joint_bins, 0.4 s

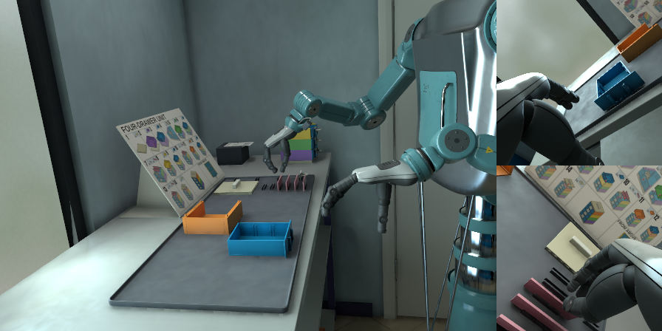R joints 31 37 -32 110 17 -84 48, 512 -258 866, -1 -1 -100, 98 -20 0, 8, tips 15 35 124, 21 58 125, 4 58 125. L joints -22 20 -5 141 -7 -51 24, 388 243 883, 42 0 -91, -91 0 -42, 96, tips 15 12 123, 21 -106 124, 4 -106 125. Torso joints 318. Base. Camera 549 985 1184, 4 -97 -23, -100 -2 -9

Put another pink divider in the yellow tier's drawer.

130 124 125 125 124 128 128 24 128 128 128 128 128 128 128 128 128 128 128 128 128 128 128 128 255 128 128 128 128 128 128 128 128 128 128 128 128 128
